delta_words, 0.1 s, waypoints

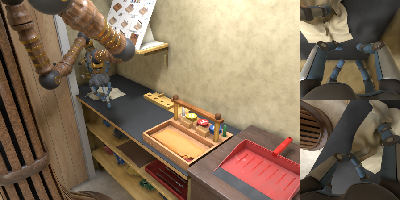R -348 704 1437, -3 100 3, 85 1 52, 0, tips 0 3 175, 115 0 177, 0 17 175, -115 0 177. L -380 604 1655, 19 95 24, -98 19 4, 64, tips 0 42 179, 42 0 179, 0 -42 179, -42 0 179. Base. Camera 1531, -2 46 89, 100 5 0

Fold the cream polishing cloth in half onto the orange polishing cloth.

R right 1 up 8 near 1 tipaway 1t500494505i530500481m500506504r469500480 L right 0 open 1t500500500i500500500m500500501r500501500 B500500500
